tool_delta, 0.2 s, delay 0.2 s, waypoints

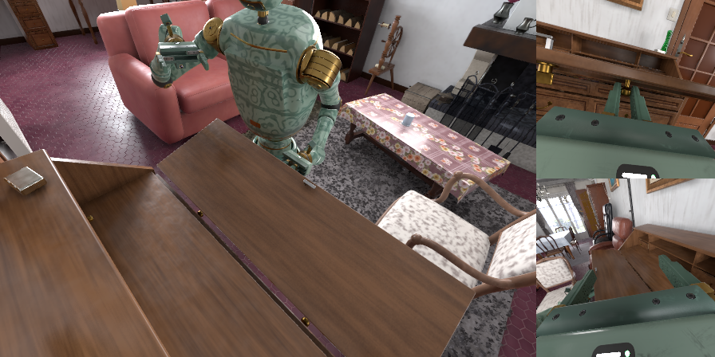R -227 300 764, 43 10 -89, -90 -5 -44, 110. L 72 587 633, -71 -17 -69, -70 0 72, 18. Camera 1406, 4 70 71, 100 -6 0

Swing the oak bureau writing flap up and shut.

R500501500500500500500 L595500557499515500483
